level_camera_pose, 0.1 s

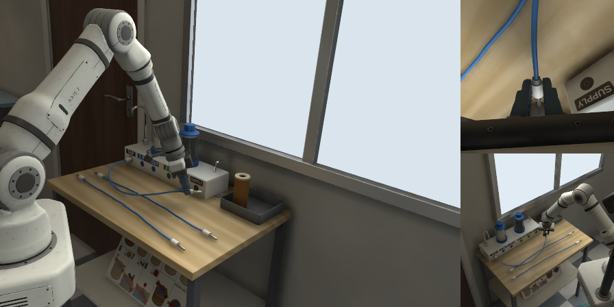R -101 553 1177, 33 94 3, -9 0 100, 14. Camera 616, 3 33 94, 100 -8 0
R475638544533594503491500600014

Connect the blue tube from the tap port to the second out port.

R469637547532594509474500597000
